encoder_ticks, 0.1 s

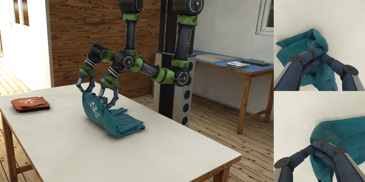R joints -19 -4 119 -18 -78 -155, 478 -119 170, 3 0 -100, -99 14 -3, 0, tips 0 -18 142, 12 -7 143, -12 -5 144. L joints -12 -1 117 8 -75 167, 500 117 170, 3 0 -100, 91 -42 3, 0, tips 0 11 144, 12 -1 146, -12 -2 146. Torso joints 711. Base. Camera 1194 1069 609, -65 -70 -30, -74 67 3
1828,2007,3407,1840,1162,288,0,0,-18,142,12,-7,143,-12,-5,144,1911,2034,3378,2142,1199,3953,0,0,11,144,12,-1,146,-12,-2,146,711,0,0,2048

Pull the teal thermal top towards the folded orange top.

1839,2023,3373,1849,1174,283,0,0,-2,136,12,-17,136,-12,-17,136,1916,2053,3340,2151,1208,3942,0,0,-10,133,12,16,136,-12,14,137,711,0,0,2048
